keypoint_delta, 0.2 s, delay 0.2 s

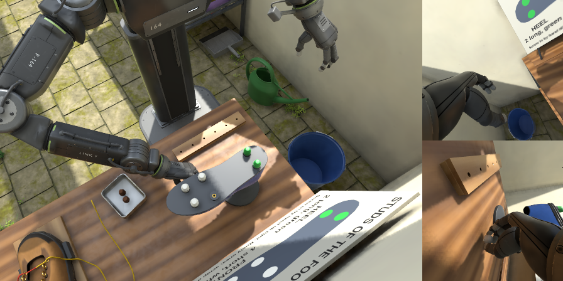R -88 836 255, 25 82 -51, 90 0 44, 9, tips 13 29 104, 20 54 105, 5 48 104, -8 34 51, -18 33 46. L 225 578 500, 0 100 0, -76 0 65, 53, tips 13 -7 104, 20 -72 106, 5 -72 105, -8 -34 55, -18 -33 50. Base. Camera 864, -3 90 44, 100 4 0

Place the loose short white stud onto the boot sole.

R496486510508499503492499495t500508497i498492498m501499500r500501498l500501497 L500500501503500496496500502t500500500i500500500m500500500r500499500l500500500 B500500500
